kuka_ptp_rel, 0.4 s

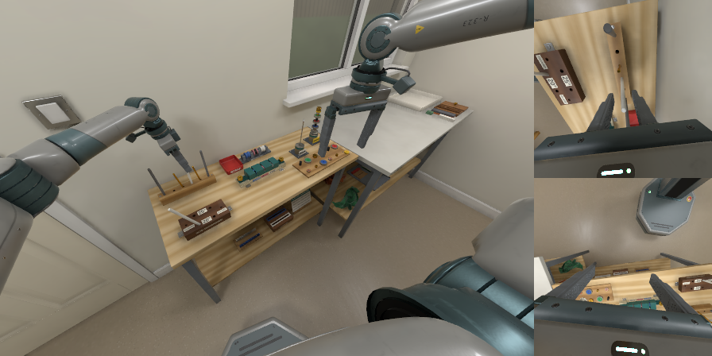R joints -21 129 24 117 -57 72 -142, 478 -385 324, 0 0 -100, 0 100 0, 128. L joints 86 19 -83 60 90 -82 -35, 784 106 143, 6 -20 -98, 96 27 0, 42. Torso joints 701. Camera 134 -28 629, 67 -23 -70, -33 -94 0

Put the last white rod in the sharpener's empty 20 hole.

L: PTP_REL {A1 0.08, A2 -0.01, A3 -0.35, A4 -0.05, A5 0.24, A6 0.23, A7 -0.03}
